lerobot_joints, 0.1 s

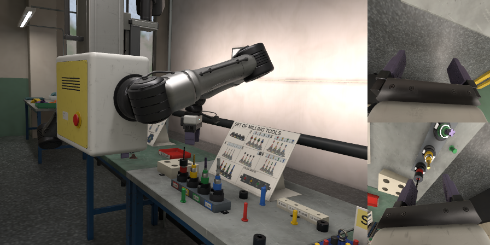R joints 110 10 -113 110 103 -65 149, 410 33 224, 1 1 -100, -83 -56 -1, 58. L joints -20 53 12 144 60 -110 38, 257 369 118, 0 0 -100, 0 -100 0, 94. Torso joints 349. Base. Camera -395 -918 458, 62 78 -13, 78 -62 4
{"right_j1.pos": 110.1, "right_j2.pos": 9.7, "right_j3.pos": -113.1, "right_j4.pos": 109.9, "right_j5.pos": 103.0, "right_j6.pos": -65.4, "right_j7.pos": 149.2, "right_grip.pos": 62, "left_j1.pos": -19.7, "left_j2.pos": 53.4, "left_j3.pos": 11.8, "left_j4.pos": 143.9, "left_j5.pos": 59.8, "left_j6.pos": -110.5, "left_j7.pos": 38.1, "left_grip.pos": 100, "t1.pos": 349.3, "forward.pos": 0.0, "left.pos": 0.0, "turn_left.pos": 0.0}

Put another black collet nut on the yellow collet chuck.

{"right_j1.pos": 111.9, "right_j2.pos": 19.0, "right_j3.pos": -115.7, "right_j4.pos": 119.5, "right_j5.pos": 100.3, "right_j6.pos": -64.7, "right_j7.pos": 141.8, "right_grip.pos": 62, "left_j1.pos": -19.7, "left_j2.pos": 53.4, "left_j3.pos": 11.6, "left_j4.pos": 143.8, "left_j5.pos": 59.6, "left_j6.pos": -110.4, "left_j7.pos": 38.0, "left_grip.pos": 100, "t1.pos": 350.2, "forward.pos": 0.0, "left.pos": 0.1, "turn_left.pos": 0.0}
